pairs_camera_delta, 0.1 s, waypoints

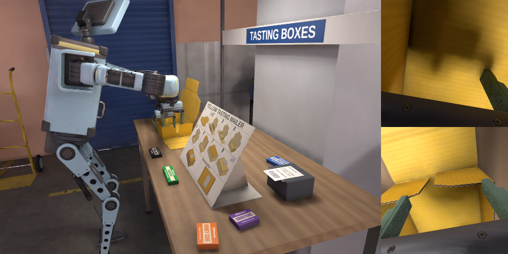R -100 -22 1465, 3 95 31, -95 13 -29, 102. L -160 8 1634, 6 95 32, 94 -16 29, 110. Base. Camera 1326, -4 -95 -31

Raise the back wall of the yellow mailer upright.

R: position x=+0 y=+15 z=+6 rotation rx=-0.7 ry=-1.0 rz=+2.1 grip=+2 | L: position x=+1 y=+9 z=+3 rotation rx=-0.3 ry=-0.1 rz=+1.0 | base forward=+0 left=+0 turn_left=+0.0
